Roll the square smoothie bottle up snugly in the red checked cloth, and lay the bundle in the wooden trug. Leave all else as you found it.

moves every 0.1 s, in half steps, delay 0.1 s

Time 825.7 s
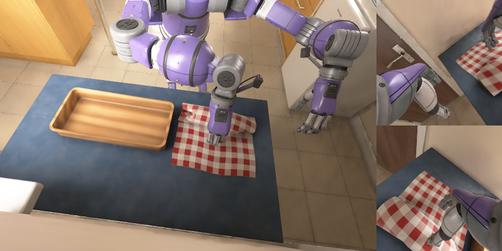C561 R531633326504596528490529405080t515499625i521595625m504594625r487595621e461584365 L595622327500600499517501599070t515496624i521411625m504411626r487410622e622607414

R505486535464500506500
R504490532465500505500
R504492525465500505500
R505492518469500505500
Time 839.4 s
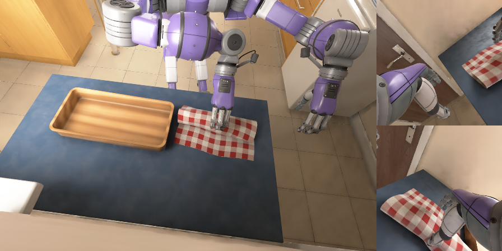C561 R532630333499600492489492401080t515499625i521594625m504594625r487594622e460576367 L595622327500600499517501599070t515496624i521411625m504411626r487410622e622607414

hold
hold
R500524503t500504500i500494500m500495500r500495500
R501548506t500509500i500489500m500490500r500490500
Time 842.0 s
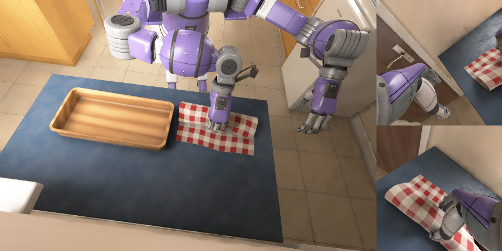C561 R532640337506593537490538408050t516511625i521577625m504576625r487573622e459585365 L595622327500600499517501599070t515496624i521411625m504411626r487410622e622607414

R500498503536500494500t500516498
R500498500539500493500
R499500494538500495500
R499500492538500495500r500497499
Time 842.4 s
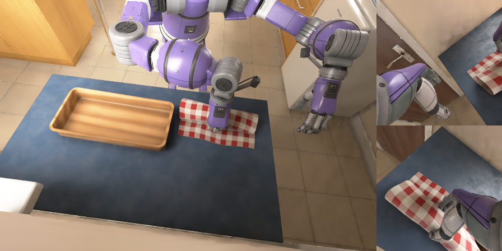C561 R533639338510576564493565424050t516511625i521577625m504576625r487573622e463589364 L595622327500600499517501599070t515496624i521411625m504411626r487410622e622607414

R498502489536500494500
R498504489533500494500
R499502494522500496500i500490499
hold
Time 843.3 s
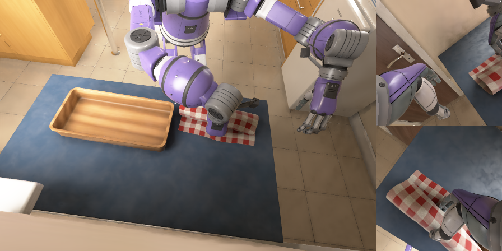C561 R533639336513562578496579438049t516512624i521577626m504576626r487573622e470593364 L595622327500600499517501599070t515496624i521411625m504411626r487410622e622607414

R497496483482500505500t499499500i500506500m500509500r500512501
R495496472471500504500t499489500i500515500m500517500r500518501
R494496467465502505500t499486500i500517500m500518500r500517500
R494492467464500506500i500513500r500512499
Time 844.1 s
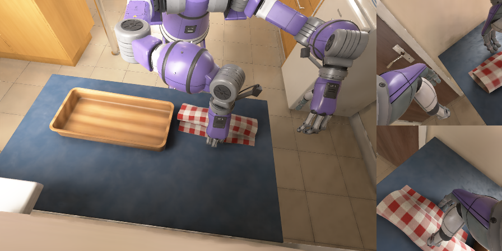C561 R531637325507589544491545411080t515499625i521595626m503594625r487595622e463584365 L595622327500600499517501599070t515496624i521411625m504411626r487410622e622607414

R503476520464500506500
R505482528464500506500
R506488533464500506500
R506490533467500506500
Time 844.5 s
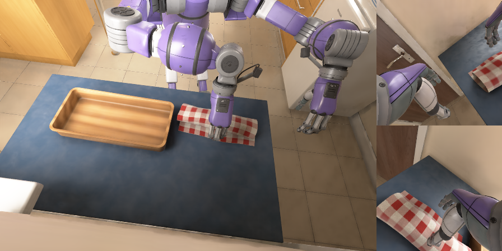C561 R531632329503598517489518402080t515499625i521595626m503594625r487595622e459577366 L595622327500600499517501599070t515496624i521411625m504411626r487410622e622607414

R504492525467500506500
R503494517469500505500
R503496510480500503500
R500498503
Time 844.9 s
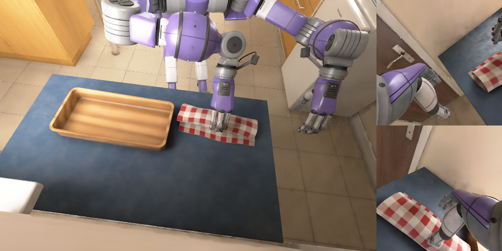C561 R532631333499600494489493401080t515499625i521595626m503594625r487595622e460574367 L595622327500600499517501599070t515496624i521411625m504411626r487410622e622607414

hold
hold
hold
hold
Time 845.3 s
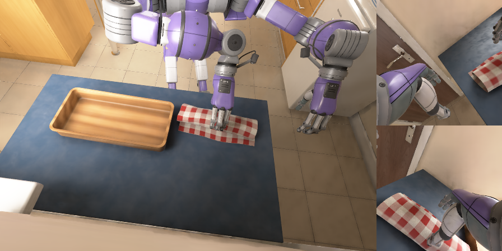C561 R532630333499600493489493401080t515499625i521595626m504594625r487595622e460574367 L595622327500600499517501599070t515496624i521411625m504411626r487410622e622607414

hold
R498502499
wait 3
R502502514497500500500
R504506525
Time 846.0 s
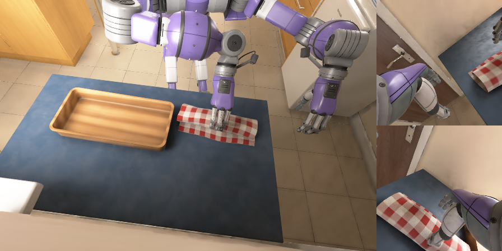C561 R532631333499600493489493401080t515499625i521595626m503594625r487595622e460574367 L595622327500600499517501599070t515496624i521411625m504411626r487410622e622607414

R503504520
R501502506
hold
hold
R501522498t500504500i500496500m501494500r500495500
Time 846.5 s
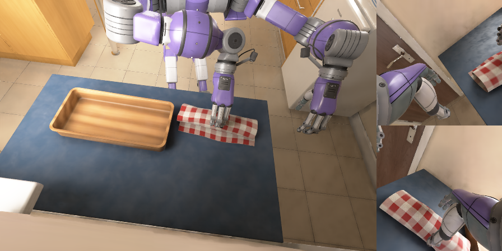C561 R532632336498600491489491401080t515499625i521595626m503594625r487595622e461574367 L595622327500600499517501599070t515496624i521411625m504411626r487410622e622607414

R500542497t500510500i500490500m501489500r500489500
R500546497t500510500i500490500m500488500r500488500
R500536497t500510500i500490500m500488500r500488500
R501520498t500509500i500489500m500488500r500488500
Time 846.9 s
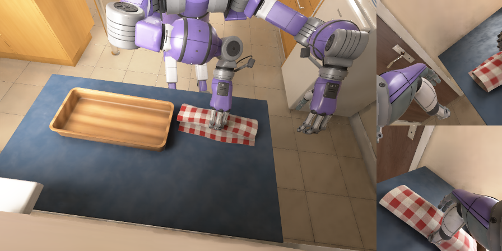C561 R532639335498600492489491401061t515508625i521585626m504583625r487584622e461579366 L595622327500600499517501599070t515496624i521411625m504411626r487410622e622607414

Rt500509500i500489500m500495500r500495500
R500500500t500509500i500495500m500495500r500495500
Rt500505500m500498500r500496500
Rt501504499i500495499m500497499r500495500
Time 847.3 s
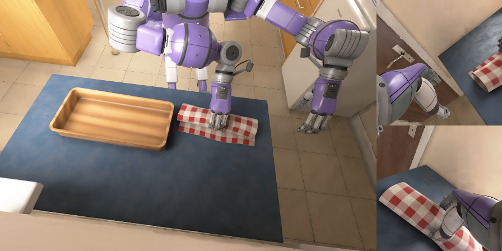C561 R532641335498600492489491401050t515512625i521579626m504577626r487575622e462579366 L595622327500600499517501599070t515496624i521411625m504411626r487410622e622607414

Rt501509499i500492499m500495499r500495500
Rt501514498i500490498m500494498
Rm500495499
Rr501496499
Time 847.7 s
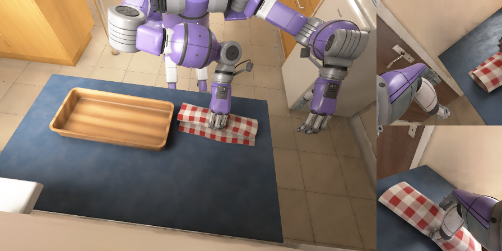C561 R532641335498600492489491401050t516511625i521577626m504575625r487573622e461579366 L595622327500600499517501599070t515496624i521411625m504411626r487410622e622607414

hold
hold
R500500500501500498500
R500498497515500496500
R500496497529500496500
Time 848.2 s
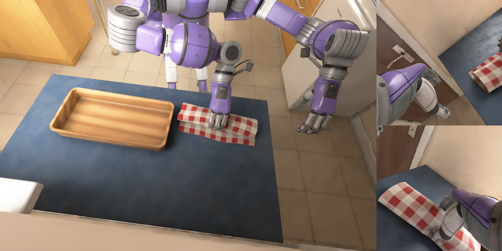C561 R532641335499600493489493401050t516511625i521577625m504575625r488573622e461579366 L595622327500600499517501599070t515496624i521411625m504411626r487410622e622607414

R500494497536500494500
R500494503539500493500
R501496506538500495500t499503500i500499500m500499500r500499500
R501496508536500494500t499508500i500497500m500498500r500498500
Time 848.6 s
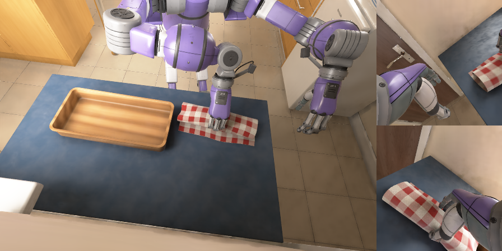C561 R532640336503598520489520403050t516511625i521576625m504575625r488573622e459582365 L595622327500600499517501599070t515496624i521411625m504411626r487410622e622607414

R503496507536500494500t500513498i500494499m500497499
R500498503539500493500t500516498i500492499m500496499
R500498500538500495500t500516498m500495499r500497499
R500500497538500495500
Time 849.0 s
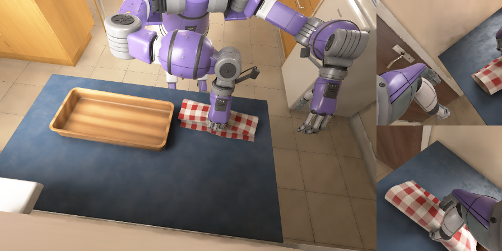C561 R533639338508588546491547412049t516512624i521577625m504576625r488573622e460586364 L595622327500600499517501599070t515496624i521411625m504411626r487410622e622607414

R499500494536500494500
R499500492537500492500
R498502489536500494500i500491499
R496504488535500495500
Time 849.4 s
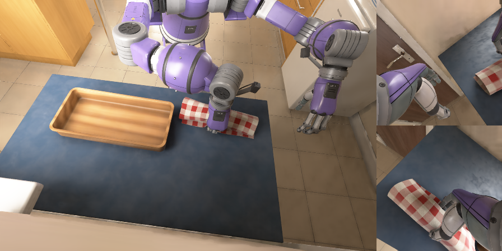C561 R533639337512572569494570429049t516513624i521578625m504576626r487573622e466591364 L595622327500600499517501599070t515496624i521411625m504411626r487410622e622607414

R499502492522500496500
Rt500515498
L499498502
hold
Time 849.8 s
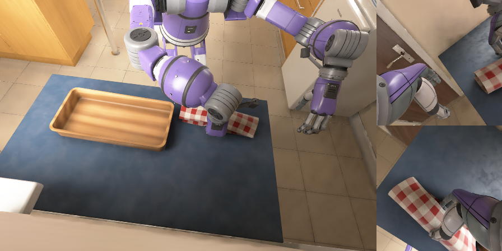C561 R532639336513561578496579439049t516513624i521578626m504576626r487573622e470593364 L595622327500600499517501599070t515496624i521411625m504411626r487410622e622607414

hold
hold
L500500500
hold
R498498499497500500500t500510499i500494499m500498499r500502500
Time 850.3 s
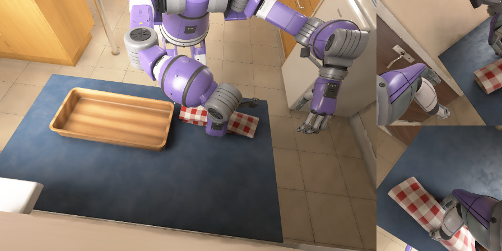C561 R532639336513562578496579438049t516513624i521578626m504576626r487573622e470593364 L594622327500600499517501599070t515496624i521411625m504411626r487410622e622607414

R499498494494500501500t499498501i500505501m500508500r500512501
R496496485485500504500t499488500i500514500m500517500r500517501
R496496475474500506500t499485500i500516500m500517500r500517500
R496496468467500506500r500512499
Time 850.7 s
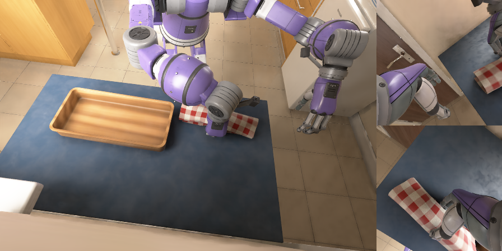C561 R532639334512568572494573432064t515508625i521587626m504587626r487586623e469591364 L594622327500600499517501599070t515496624i521411625m504411626r487410622e622607414

R496492468464500506500i500505499
R495488469462500505500t500499500
R496484475462500505500i500500499e475468504
R498480489464500506500i500499500
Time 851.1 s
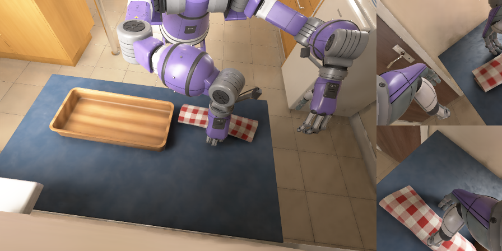C561 R531638326508586551492552415080t515499625i521595625m504594626r487595622e465585365 L594622327500600499517501599070t515496624i521411625m504411626r487410622e622607414

R500474503464502506500
R503476517464502506500
R503480527462500505500
R506486533464500506500
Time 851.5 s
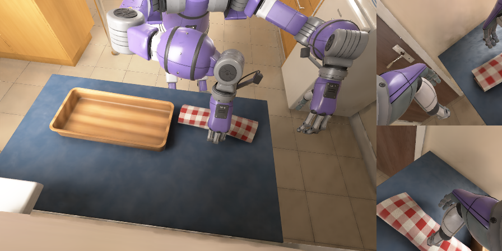C561 R531633327504597525489526404079t515499625i521594625m504594626r487595622e460578366 L594622327500600499517501599070t515496624i521411625m504411626r487410622e622607414

R505490535464500506500
R505492528465500505500
R503492520468500504500
R503496510480500503500
